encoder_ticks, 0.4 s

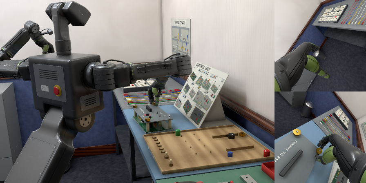R joints 93 36 -106 88 102 -41 -15, 538 -85 82, 0 -2 -100, 48 88 -1, 33, tips 15 23 124, 24 71 125, 7 71 125, -10 40 66, -21 39 59. L joints 108 104 -65 117 86 -99 29, 300 501 321, -1 0 -100, -94 -35 1, 96, tips 15 12 123, 21 -106 124, 4 -106 125, -13 -107 122, -28 -104 102. Torso joints 358. Base. Camera -821 -1066 579, 75 61 -25, 62 -78 -5
3110,2462,847,3053,3209,1581,1872,33,15,23,124,24,71,125,7,71,125,-10,40,66,-21,39,59,3275,3232,1313,3382,3027,925,2383,96,15,12,123,21,-106,124,4,-106,125,-13,-107,122,-28,-104,102,358,0,0,2048

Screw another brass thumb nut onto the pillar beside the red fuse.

2969,2371,1084,2813,3360,1244,1294,33,15,23,124,24,71,125,7,71,125,-10,40,65,-21,39,59,3275,3233,1313,3381,3027,925,2382,96,15,12,123,21,-106,124,4,-106,125,-13,-107,122,-28,-104,102,359,0,0,2048
